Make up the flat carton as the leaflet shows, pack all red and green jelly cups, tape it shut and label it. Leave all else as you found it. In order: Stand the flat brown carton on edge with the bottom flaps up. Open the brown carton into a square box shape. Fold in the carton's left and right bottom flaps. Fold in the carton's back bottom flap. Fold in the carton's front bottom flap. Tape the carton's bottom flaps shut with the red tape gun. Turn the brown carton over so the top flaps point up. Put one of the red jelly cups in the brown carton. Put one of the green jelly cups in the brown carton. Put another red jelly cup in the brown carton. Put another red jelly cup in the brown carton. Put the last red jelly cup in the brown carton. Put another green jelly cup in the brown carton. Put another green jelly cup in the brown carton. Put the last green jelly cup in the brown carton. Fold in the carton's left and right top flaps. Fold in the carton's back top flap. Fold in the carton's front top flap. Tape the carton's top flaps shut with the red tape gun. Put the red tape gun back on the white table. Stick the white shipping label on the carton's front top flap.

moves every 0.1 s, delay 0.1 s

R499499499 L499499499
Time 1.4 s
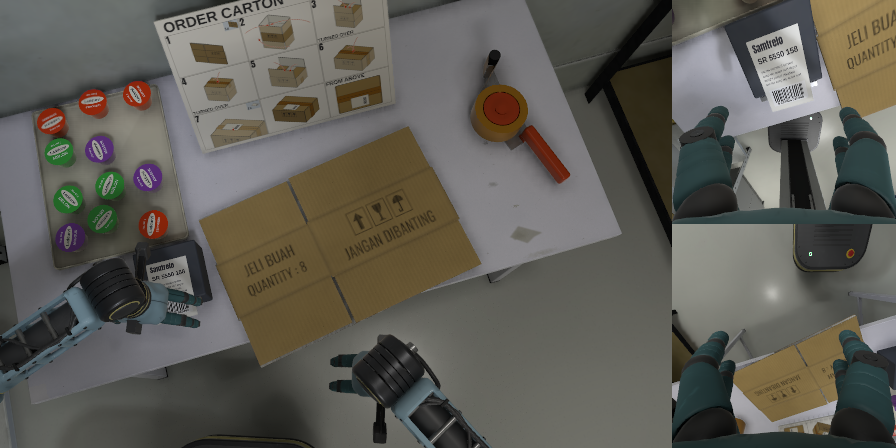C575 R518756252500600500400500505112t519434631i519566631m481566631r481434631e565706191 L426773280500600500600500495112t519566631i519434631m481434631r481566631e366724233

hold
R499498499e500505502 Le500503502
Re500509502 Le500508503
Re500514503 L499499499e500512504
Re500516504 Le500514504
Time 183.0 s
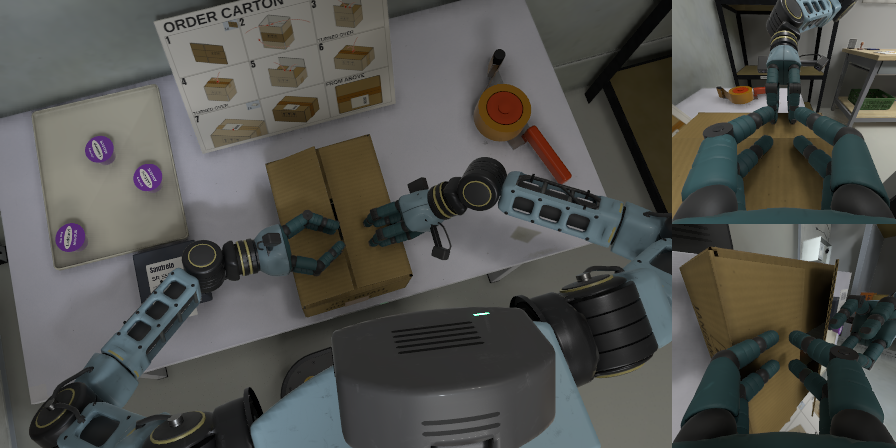C575 R521777316429569482434427482010t519487631i519513631m481513631r481487631e626719292 L503769311595517525525500403020t518518631i519482631m481479632r481519632e417729236

Rt500490503 L522520505m500500501
R500503498 L517519504r500501500
R500496498 L509514502m500502500
R501487498 Lr500499500
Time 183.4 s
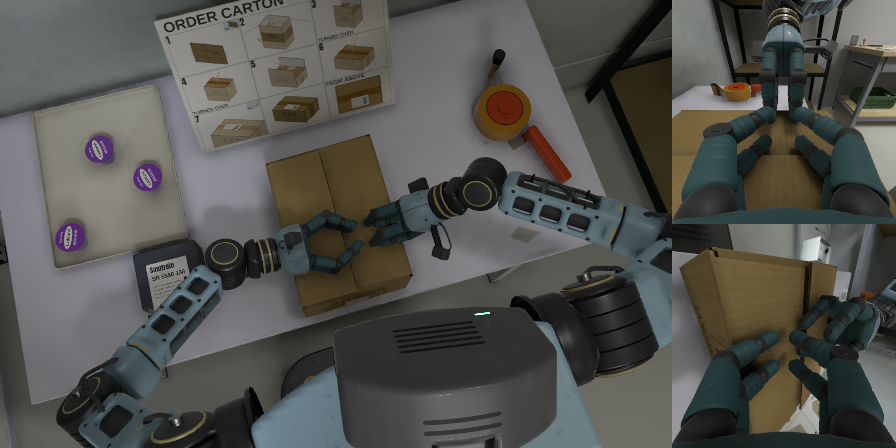C575 R521776316429568482434427482011t519486631i519513631m481513631r481486632e626719292 L509775312595517525525500403020t518518631i519482631m481479632r481520632e422733239

R510477500500500499500 Lm500503499
R519471503501500497500r500499500 Lr500498500
R519476504t500506499r500505498 Lm500503499
R512485503t500509498r500506498 Lr500497499
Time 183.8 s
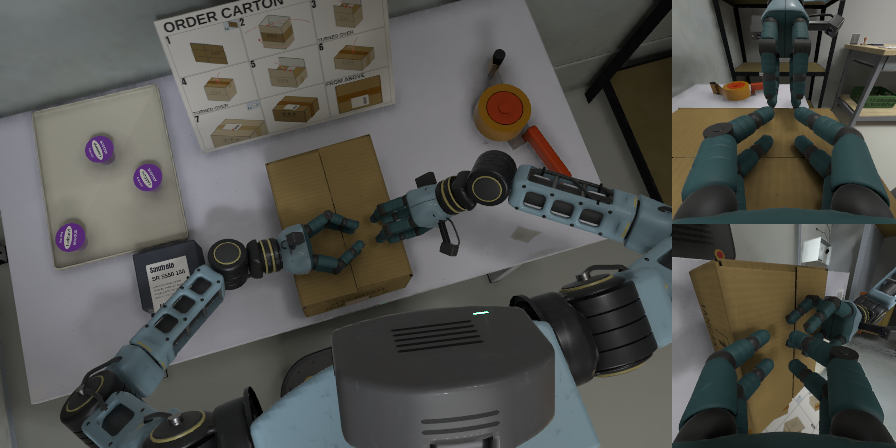C575 R526768316431571483432429482018t519478634i519513631m481513631r481481633e630712293 L510775312595518525525500403020t518518631i519482631m481480632r481520632e422733239

Rr500506498 Lm500503499
Rt500504498 Lm500504499
Rr500502499 Lr500497499
Lm500504499
Lr500496499
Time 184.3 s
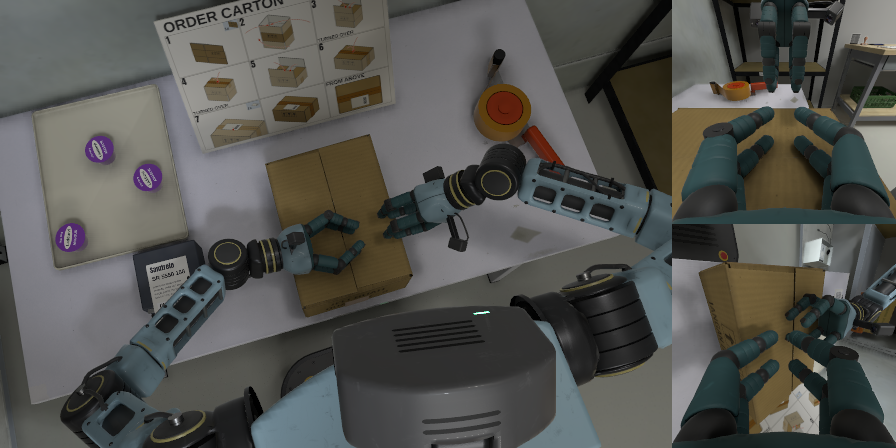C575 R527767317431571482432429482010t519487631i519513631m481513631r481487631e631711293 L510775312595518525525500403020t518518631i519482631m481481631r481519631e422733239

R505501500500499499500t500494500i500506500m500506500r500494500
R526506506503498494500t500482500i500518500m500518500r500482500 Lm500505499
R550511514506496489500t500477500i500523500m500523500r500477500
R566515521508495485500i500519500r500481500
R571516527508494483500 Lr500496499
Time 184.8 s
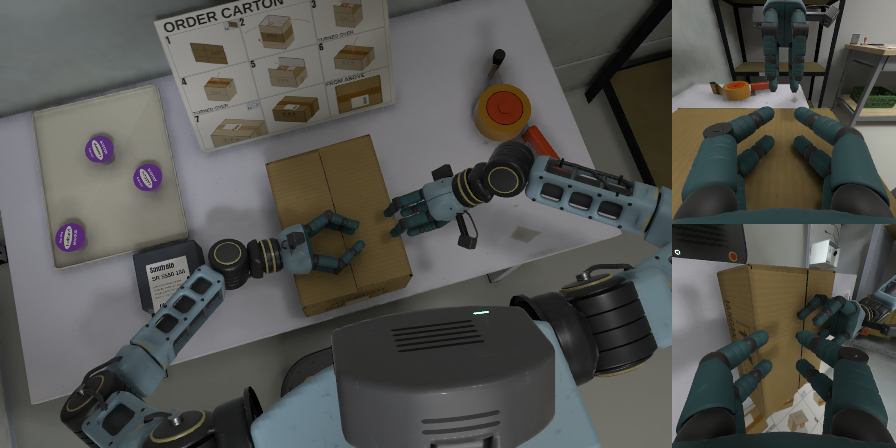C575 R540770321439578484426437476050t519466631i519532631m481532632r481468631e635702292 L510775312595517525525500403020t518518631i519482631m481482631r481519631e422733239

R569517533508494482500
R567517540508494482500 Lm500504498r500496500
R564517546507493482500 Lr500496500
R562517548507493482500m500501500
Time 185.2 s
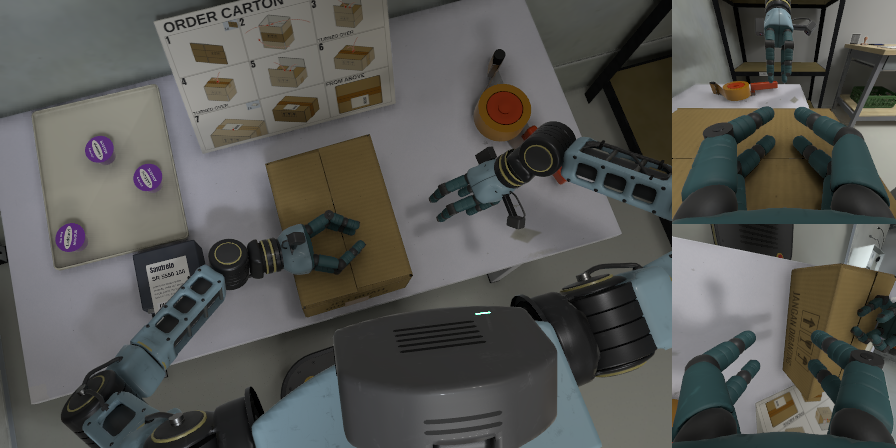C575 R561776332455588487418454467057t519463631i519536631m481536631r481464631e638695292 L510775312595518525525500403020t518518631i519482631m481483631r481518631e422733239

R561518549507493481500 Lm500503499
R561518550507494481500
R561518550507494481500 Lm500502500
R560518550507494481500e485518515
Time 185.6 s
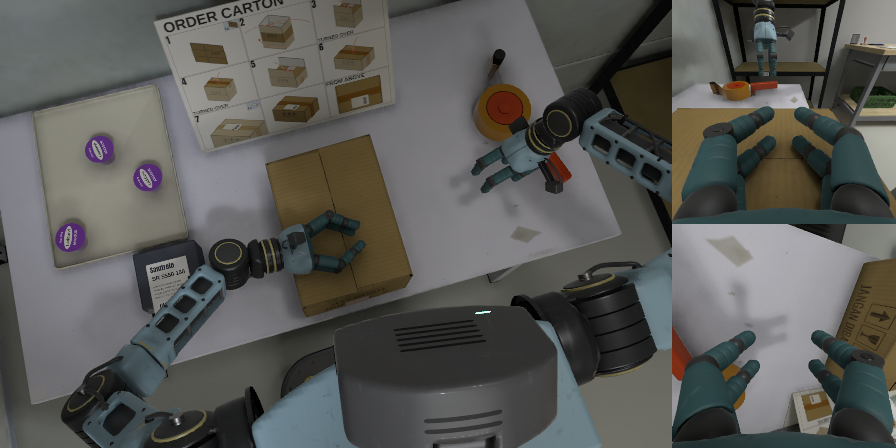C575 R583782349475596492414474457057t519463631i519536631m481536631r481464631e635701295 L510775312595518525525500403020t518518631i519482631m481483630r481517631e422733239

R559519548507493481500 Lm500501500
R554519545507494482500
R539520532506495487500
R521521517
